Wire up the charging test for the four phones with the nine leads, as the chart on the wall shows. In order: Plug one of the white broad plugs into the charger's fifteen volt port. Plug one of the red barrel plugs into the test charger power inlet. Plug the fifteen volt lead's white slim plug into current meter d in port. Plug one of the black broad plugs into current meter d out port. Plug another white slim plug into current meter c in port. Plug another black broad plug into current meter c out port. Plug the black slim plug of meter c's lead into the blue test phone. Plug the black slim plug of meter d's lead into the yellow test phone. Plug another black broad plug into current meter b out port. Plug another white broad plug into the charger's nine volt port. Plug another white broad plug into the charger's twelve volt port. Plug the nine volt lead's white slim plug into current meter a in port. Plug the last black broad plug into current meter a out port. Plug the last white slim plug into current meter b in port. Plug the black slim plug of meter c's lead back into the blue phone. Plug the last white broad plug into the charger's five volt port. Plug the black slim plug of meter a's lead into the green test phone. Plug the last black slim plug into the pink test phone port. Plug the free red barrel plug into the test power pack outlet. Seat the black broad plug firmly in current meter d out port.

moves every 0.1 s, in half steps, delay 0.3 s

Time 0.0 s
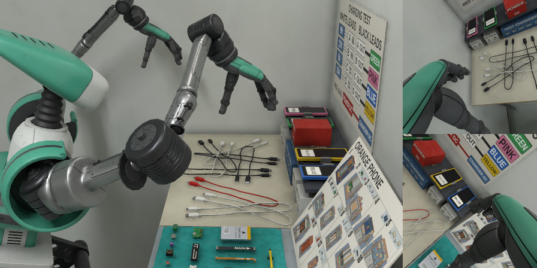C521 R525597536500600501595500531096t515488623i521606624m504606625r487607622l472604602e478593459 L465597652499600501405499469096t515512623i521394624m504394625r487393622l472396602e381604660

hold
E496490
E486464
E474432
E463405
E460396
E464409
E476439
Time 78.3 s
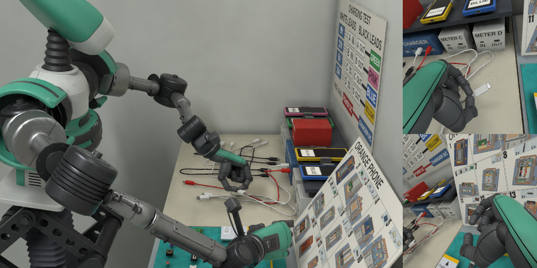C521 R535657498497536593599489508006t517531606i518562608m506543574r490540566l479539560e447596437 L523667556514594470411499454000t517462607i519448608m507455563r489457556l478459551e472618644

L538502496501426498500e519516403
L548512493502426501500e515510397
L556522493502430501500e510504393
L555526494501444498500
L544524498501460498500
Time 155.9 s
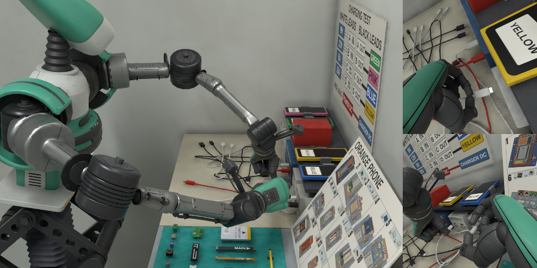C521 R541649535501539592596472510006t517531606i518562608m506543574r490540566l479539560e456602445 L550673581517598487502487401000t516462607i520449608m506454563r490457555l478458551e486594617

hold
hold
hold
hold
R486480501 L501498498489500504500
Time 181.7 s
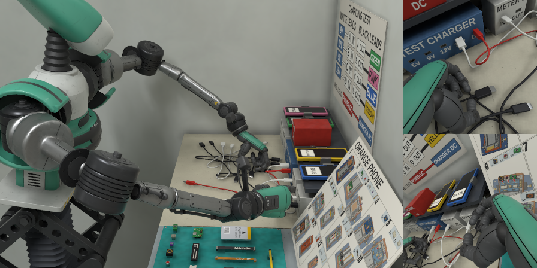C521 R543652533504528596600503495006t517531606i518562608m506543574r490540566l479539560e456601445 L538681615487593465402493517005t517469607i519441606m506457574r490460566l478461559e453597669

hold
L499510502t500498499i499498502
L499504502t501496498i500501500m500500499r500499498l501500499
L499502502502500501500t501493497i501503499m501500497r500500497l501500497
L499504502500500497500t500500501i500499502m500500501r499500500l500500501
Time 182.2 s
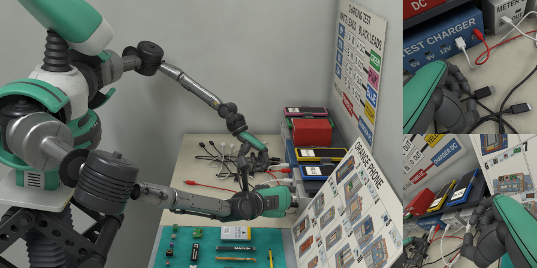C521 R543652533504528596600503495006t517531606i518562608m506543574r490540566l479539560e456601445 L538681615487592464402493517005t517468607i518440606m506457574r490460566l478461559e453597669

L499506502498500493500i499497502r500500501
L499508502498500490500i499496503r500500502l500500502
L499510502499500492500i499496502
L499510502i499496502
L499510502
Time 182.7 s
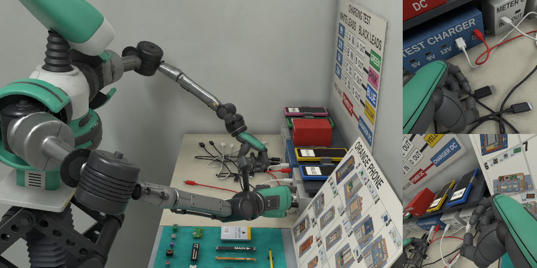C521 R543652533504528596600503495006t517531606i518562608m506543574r490540566l479539560e456601445 L538681615491593464402497517002t518466606i519441607m506457574r490460566l478461559e452597670

Li498496502
L499510502i498495503
hold
hold
Lt500495500i500503502
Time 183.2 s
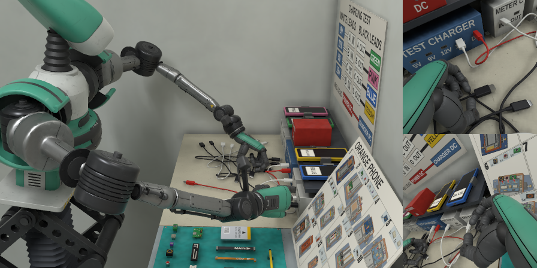C521 R543652533504528596600503495006t517531606i518562608m506543574r490540566l479539560e456601445 L538681615494593463402501517003t517467607i518441607m506457575r490460566l479461560e451597671

Li500504501
hold
Lt500498500
Li500499500
Lt500498499i500499500
Lt500496499
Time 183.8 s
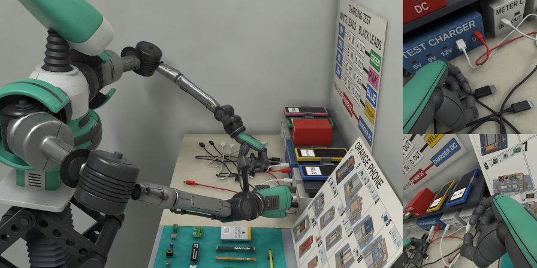C521 R543652533504528596600503495006t517531606i518562608m506543574r490540566l479539560e456601445 L538681615494593463402501517000t517462607i519443608m506457575r490460566l479461560e451597671

Lt500496500
Lt500496500i499499501
Lt500497500
Lt500498498i500503499m500500499
Lt501497498m500500498r500500498l500500499
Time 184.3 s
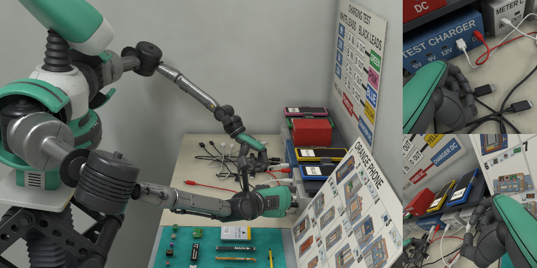C521 R543652533504528596600503495006t517531606i518562608m506543574r490540566l479539560e456601445 L538681615494593463402501517000t517459606i519443607m506457575r490460566l479461560e451597671

Lm500500497l500500498
Lt501497498i501504499r500500498
Lt501496497m500500498r500499498l500499498
Li501505498m500500498r500499498
Lt501495497i501506498r500499498
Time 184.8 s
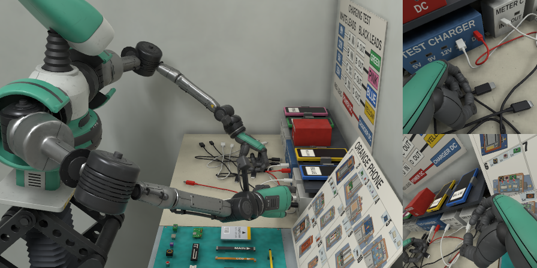C521 R543652533504528596600503495006t517531606i518562608m506543574r490540566l479539560e456601445 L538681615494593463402501517000t518457606i519443607m506457573r490460565l479461559e451597670

Lt501494496i501506497m500500498l501500499
L494502500i501507497r500500499
L492496501t501493496r500500499l500500499
L489488501499500502500t501492495i501508496m500500499l500500499
L492482501m500499498r500499498l500500498
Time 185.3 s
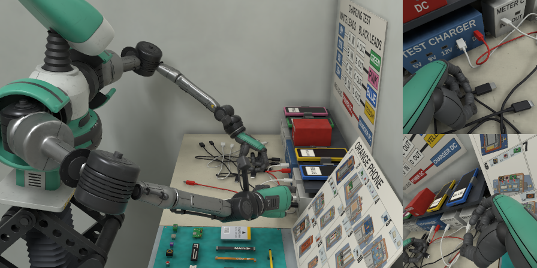C521 R543652533504528596600503495006t517531606i518562608m506543574r490540566l479539560e456601445 L538681615494593463402501517000t518458606i519443607m506457570r490459562l478460557e451597671

L496486499i501509496m500500497r500499497l500499498
Lm500500497l500499498
L500498500i501509495m500500497r499499497l500499498
Lt501491495l500499498
hold
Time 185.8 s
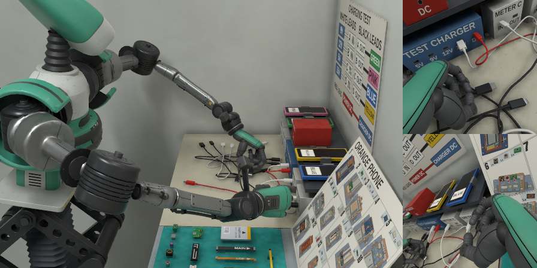C521 R543652533504528596600503495006t517531606i518562608m506543574r490540566l479539560e456601445 L536679615493593463402500517000t518458606i519443608m506456567r490458560l478460554e449597672

Lm500499498r500499498l500500499
L500484500500498500500
L501454496500494500500
L499436486500484500500
L499444473502472501500t502489493i502510494
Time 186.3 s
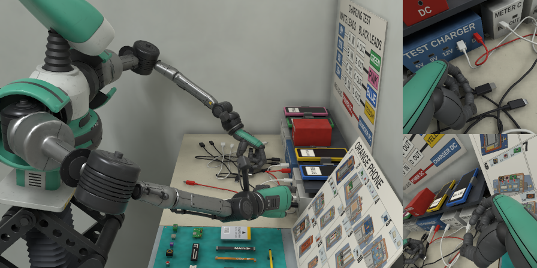C521 R543652533504528596600503495006t517531606i518562608m506543574r490540566l479539560e456601445 L536679615493593463402500517000t518458606i519444608m506456564r490457557l478458552e449597672

L499458465502462501500t502487492i502512493
L501468459500454500500t502485490i503514491
L503480453500446500500t502483488i502516489
L504494446500440500500t503482487i500517488
L504498437500434497500t505482487
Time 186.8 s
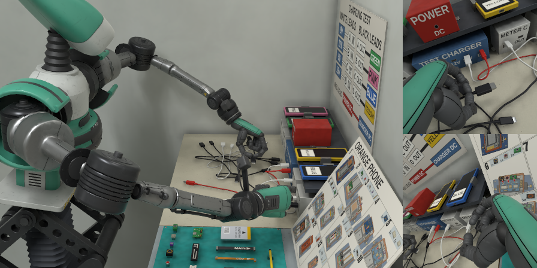C521 R543652533504528596600503495006t517531606i518562608m506543574r490540566l479539560e456601445 L536666610500593463400499498000t518458606i520443608m506455563r490457556l478459551e446593673

L503498434500428497500i503518488
L503500432501426498500t505481486i503519487e597498417
L502502430500426500500
L502502430502428501500t506481486i504518487
L502504430502428501500
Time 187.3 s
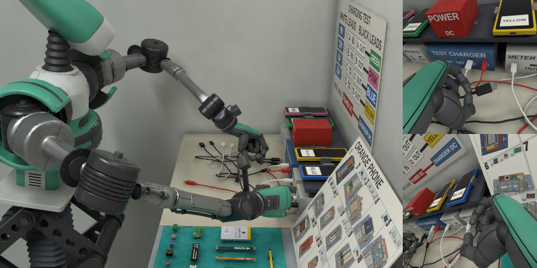C521 R543652533504528596600503495006t517531606i518562608m506543574r490540566l479539560e456601445 L538663596521593468417500445000t516456606i519444608m506455563r490457556l478459551e460594664

L512516431502428501500
L522532432502430501500
L527542444500446503500i504518487
L527540462500464500500
L517526483498482499500
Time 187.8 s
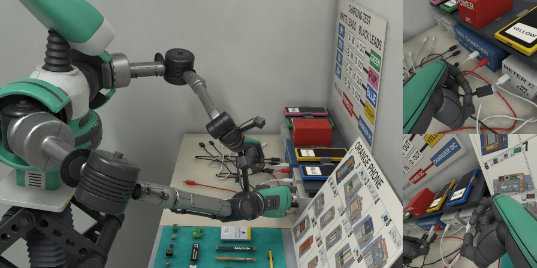C521 R543652533504528596600503495006t517531606i518562608m506543574r490540566l479539560e456601445 L541665579536592488469500405000t515456606i519445608m506455563r490457556l478459551e482598634

L505510494
L500500500500500500500t506481487i504517488l501499499
Lt505485490i503514491m500499499l500499499
Lt504490493i502510494r500499499
Lt504490494
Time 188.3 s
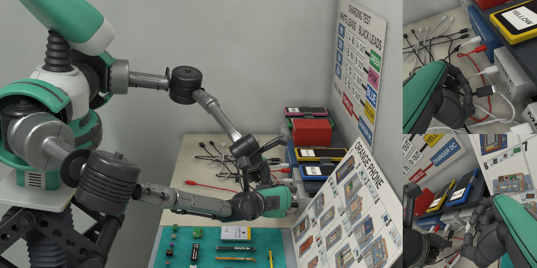C521 R543652533504528596600503495006t517531606i518562608m506543574r490540566l479539560e456601445 L546673571538593499498500400000t515456606i519445608m506455563r490457556l478459551e486605614

hold
hold
Lm500501501r500501500
Li500510494
hold
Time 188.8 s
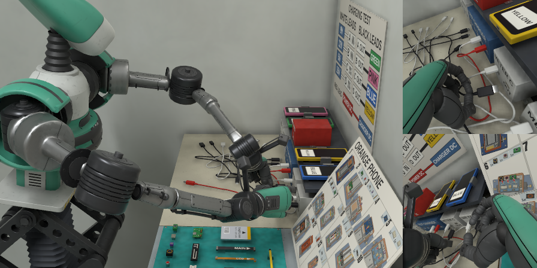C521 R543652533504528596600503495006t517531606i518562608m506543574r490540566l479539560e456601445 L546673571537593500498500400000t516457607i521445608m506454562r490456555l477458550e486605614

hold
hold
L511500499500496500500
L523498498500492500500
L520498496
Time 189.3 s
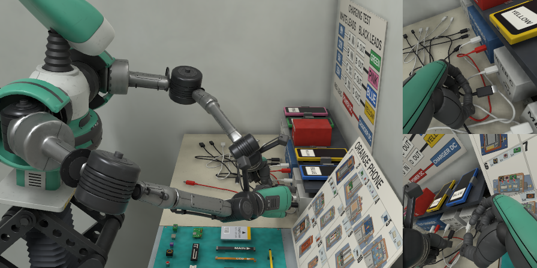C521 R543652533504528596600503495006t517531606i518562608m506543574r490540566l479539560e456601445 L546673571537593500498500400000t515456607i519445608m506455563r490457555l477458550e486605614

L513500498
L508500499
L506498500
L504498498500498500500
L505498497
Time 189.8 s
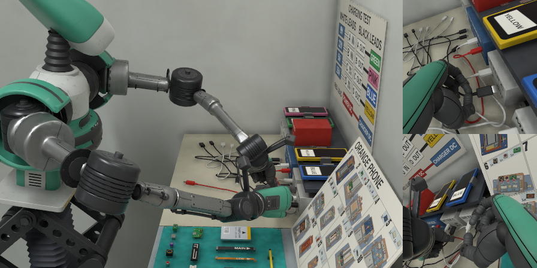C521 R543652533504528596600503495006t517531606i518562608m506543574r490540566l479539560e456601445 L550673571537593501502500400000t515456607i519445608m506455563r490457555l477458550e486606610

L507498495500496500500t504489493
L508498497500494500500t505487491i503513492
Lt505485489i503515490
Lt506483488i504516489
Lt506481486i504518487
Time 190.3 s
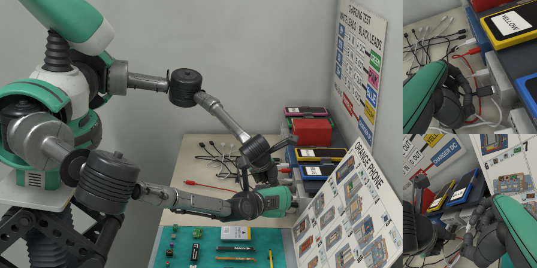C521 R543652533504528596600503495006t517531606i518562608m506543574r490540566l479539560e456601445 L552672570537593502503500400000t515456607i519445608m506455563r490457555l477458550e486606608

Lt506480485i504519486
hold
L506498500
L505494497498494499500i504520486
L505492494498488499500
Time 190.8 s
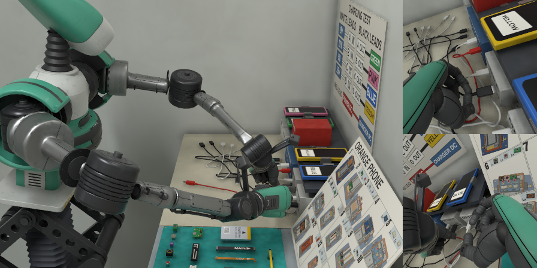C521 R543652533504528596600503495006t517531606i518562608m506543574r490540566l479539560e456601445 L552672570537593502505501400000t515456607i519445608m506455563r490457555l477458550e486606607

L508494497
L513498498500496500500t506480484
L516500500500496500500
L517500502500494500500
L523500501
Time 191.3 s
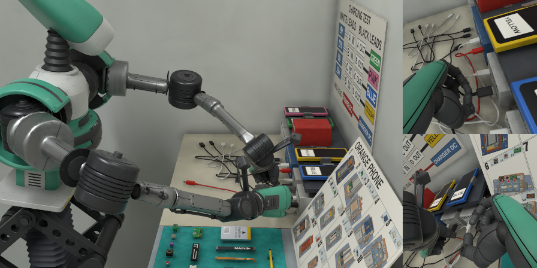C521 R543652533504528596600503495006t517531606i518562608m506543574r490540566l479539560e456601445 L552671569537593504510500401000t515456607i519445608m506455563r490457555l477458550e486606605

L524500500
L521498500
L518498500500500497500
L511500502
L503500503
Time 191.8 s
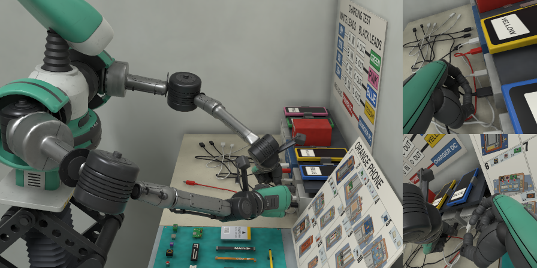C521 R542651533504528596600503495006t517531606i518562608m506543574r490540566l479539560e456601445 L554672569536593505513500401000t514455607i519444608m506455563r490457555l477458550e486607601

L502498501
hold
hold
hold
L500500500
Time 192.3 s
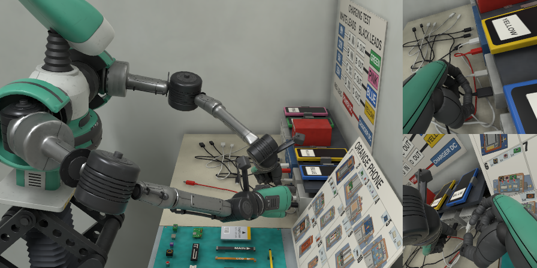C521 R543652533504528596600503495006t517531606i518562608m506543574r490540566l479539560e456601445 L553672569537593505513500401000t515456607i519445609m506455563r490457555l477458550e486607602

hold
hold
Li504520485
hold
Lt506481485i504519486r500500501l501501501
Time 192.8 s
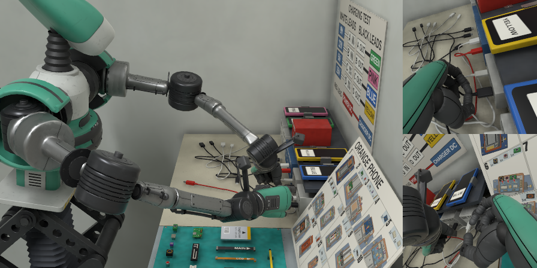C521 R543652533504528596600503495006t517531606i518562608m506543574r490540566l479539560e456601445 L553672569537593505513500401000t515456607i519445609m506455563r490457555l477458550e486607603

Lt504491492i502511492m500501504r500501502l500500502
Lt503504499i500499497m500501509r500502505l501503505
Lt502512500i499493499m500500508r500502506l501502506
Lt503513501i499492500m500500506r500501505l501501504
Lt503514502i499493501m500501503l500500502
Lt501505500i499498500m500501503r500500502l500500502
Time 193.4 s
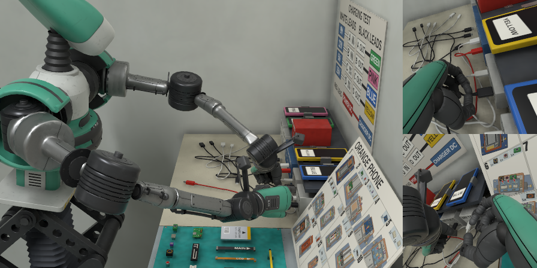C521 R543652533504528596600503495006t517531606i518562608m506543574r490540566l479539560e456601445 L553672569537593505513500401000t515458606i519444607m506456569r490459559l478460554e486607603

Lt500500499m500500502r500500502
Li500501500r500500502
Lr500500502l501500501
L492490501
L475468502r500500502
L458452509500508500500l500501501
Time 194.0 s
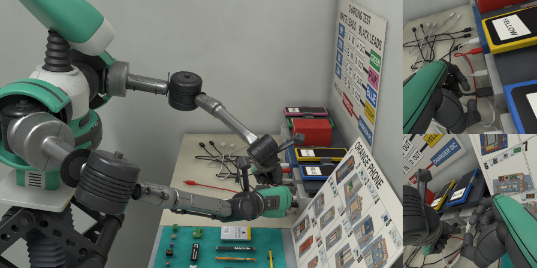C521 R543652533504528596600503495006t517531606i518562608m506543574r490540566l479539560e456601445 L553672569537593505513500401007t518469606i518437607m506457574r490459564l478460558e486607602

L447462525500530500500e500452592
L446480541497552500500e490448620
L459494551497564503500
L473498553497570503500
L480500551497572503500
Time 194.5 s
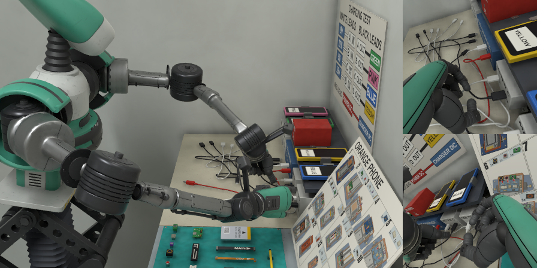C521 R543652533504528596600503495006t517531606i518562608m506543574r490540566l479539560e456601445 L546664571538593501504500400006t518469606i518438608m506457574r490459566l479461560e487600614

L481500550497572503500
L481498550497572503500
L481498550497572503500
L481500550497572503500
L481500550497572503500
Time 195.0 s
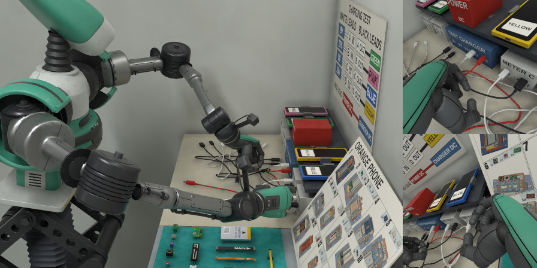C521 R543652533504528596600503495006t517531606i518562608m506543574r490540566l479539560e456601445 L537664584529593477444497417006t518469606i518438608m506457574r490459566l479461560e476592647

L482502548498574506500
L484510547498572506500
L486528544497564503500
L487544539497558503500
L490552533499550502500
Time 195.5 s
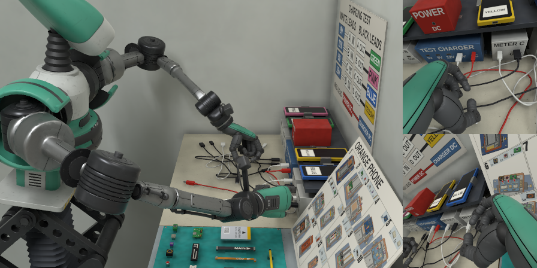C521 R543652533504528596600503495006t517531606i518562608m506543574r490540566l479539560e456601445 L531664596504593464405493471006t518469606i518438608m506457574r490459566l479461560e453592669

L494550526500540500500
L495534515500522500500
L499512504500508500500
hold
hold
